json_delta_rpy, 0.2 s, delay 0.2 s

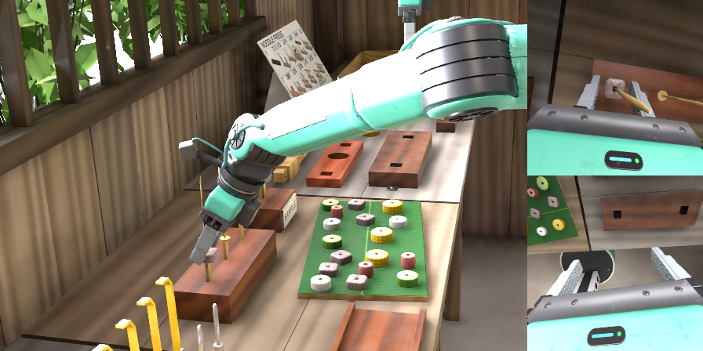R 472 -381 310, 0 0 -100, 0 -100 0, 110. L 791 236 107, 49 -6 -87, -12 -99 0, 47. Camera 476 1330 608, 18 -93 -32, -98 -17 -6

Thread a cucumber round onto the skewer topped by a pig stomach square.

{"right": {"position": {"x": 0.3, "y": -0.2, "z": -0.2}}, "left": {"position": {"x": -32.2, "y": 1.6, "z": 3.4}}}
